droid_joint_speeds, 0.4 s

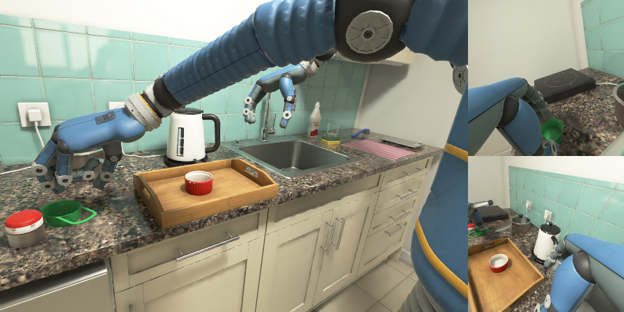R joints 164 36 -6 127 -129 -11 120, 610 -381 218, 9 32 -94, 97 -26 0, 106, tips 26 9 198, 37 141 200, 7 141 200, -22 142 194. L joints 98 -12 34 36 87 55 -67, 1016 62 101, 35 -3 -94, -66 -72 -22, 57, tips 27 -29 198, 41 -110 200, 11 -115 200, -18 -64 106. Torso joints 343. Camera 560 548 380, 16 -93 -32, -98 -19 7

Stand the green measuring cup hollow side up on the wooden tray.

[0.00, 0.00, 0.00, 0.00, 0.00, 0.00, 0.00, 0.31, 0.000, 0.000, 0.000, 0.000, 0.000, 0.000, 0.000, 0.000, 0.000, 0.000, 0.000, 0.000, 0.00, 0.00, 0.00, 0.00, 0.00, 0.00, 0.00, 0.74, 0.000, -0.009, 0.000, 0.000, 0.000, 0.000, 0.000, 0.012, 0.000, 0.000, 0.000, 0.000, 0.000]
